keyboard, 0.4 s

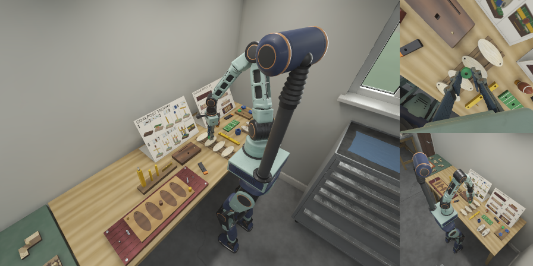R 74 840 955, 1 100 1, -31 -1 95, 29. Base. Camera 942, 0 65 76, 100 0 0

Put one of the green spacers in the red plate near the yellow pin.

> a56 f1 s99 e1 x29
